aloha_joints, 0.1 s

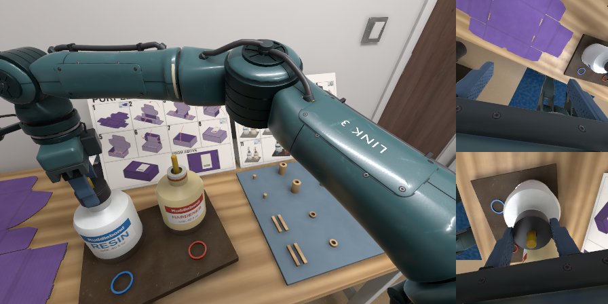R joints 107 -12 -96 60 109 -90 -28, 452 130 200, -1 -1 -100, 99 16 -1, 53. L joints -19 131 35 70 125 -111 15, 412 442 423, 0 0 -100, 16 -99 0, 110. Torso joints 345. Base. Head -19 36. Camera 112 -28 487, 76 -26 -59, -32 -95 0
[-0.333, 2.292, 0.613, 1.218, 2.180, -1.931, 0.267, 1.00, 1.860, -0.206, -1.682, 1.049, 1.907, -1.575, -0.496, 0.48, 0.345, 0.000, 0.000, 0.000, -0.328, 0.637]

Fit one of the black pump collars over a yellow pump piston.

[-0.333, 2.289, 0.613, 1.221, 2.179, -1.928, 0.268, 1.00, 1.860, -0.205, -1.704, 1.056, 1.918, -1.555, -0.496, 0.43, 0.346, 0.000, 0.000, 0.000, -0.326, 0.636]
